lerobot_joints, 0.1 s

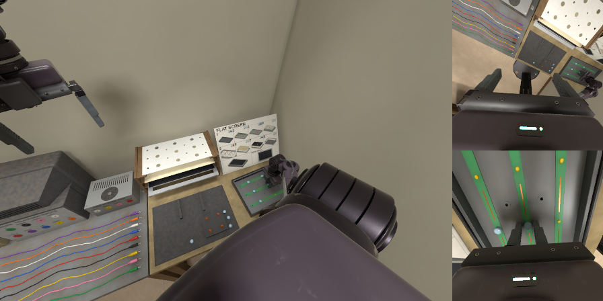R joints -3 11 58 74 -46 -78 -81, 279 -555 16, 0 0 -100, -93 38 0, 25. L joints 148 -6 -134 68 -77 71 147, 512 24 604, 0 0 -100, 0 -100 0, 110. Torso joints 921. Base. Head -43 47. Camera 113 -58 806, 50 -46 -73, -68 -73 0
{"right_j1.pos": -3.4, "right_j2.pos": 10.5, "right_j3.pos": 57.5, "right_j4.pos": 74.3, "right_j5.pos": -45.8, "right_j6.pos": -77.8, "right_j7.pos": -80.5, "right_grip.pos": 22, "left_j1.pos": 148.2, "left_j2.pos": -5.5, "left_j3.pos": -134.4, "left_j4.pos": 67.7, "left_j5.pos": -76.7, "left_j6.pos": 70.7, "left_j7.pos": 146.7, "left_grip.pos": 100, "t1.pos": 921.3, "forward.pos": 0.0, "left.pos": 0.0, "turn_left.pos": 0.0, "pan.pos": -42.8, "tilt.pos": 47.0}

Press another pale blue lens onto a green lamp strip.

{"right_j1.pos": -3.4, "right_j2.pos": 10.2, "right_j3.pos": 57.7, "right_j4.pos": 74.9, "right_j5.pos": -46.1, "right_j6.pos": -78.2, "right_j7.pos": -80.4, "right_grip.pos": 27, "left_j1.pos": 148.1, "left_j2.pos": -5.4, "left_j3.pos": -134.3, "left_j4.pos": 67.8, "left_j5.pos": -76.7, "left_j6.pos": 70.6, "left_j7.pos": 146.7, "left_grip.pos": 100, "t1.pos": 921.5, "forward.pos": -0.1, "left.pos": 0.2, "turn_left.pos": 0.0, "pan.pos": -42.8, "tilt.pos": 47.0}
